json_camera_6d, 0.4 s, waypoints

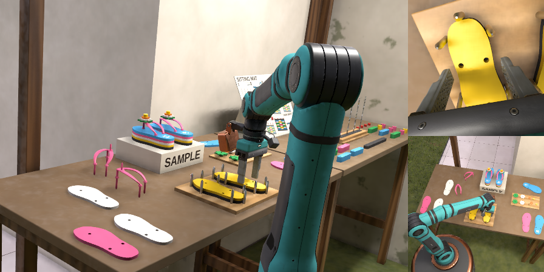R 137 126 1519, -11 96 25, -62 13 -77, 68. Camera 526, 11 -96 -25
{"arm": {"position": [0.137, 0.126, 1.519], "rotation": [0.779, 0.233, -0.582, -0.619, 0.130, -0.775], "gripper": 0.068}}

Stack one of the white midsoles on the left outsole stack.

{"arm": {"position": [0.045, 0.112, 1.378], "rotation": [0.784, 0.231, -0.576, -0.612, 0.132, -0.780], "gripper": 0.071}}
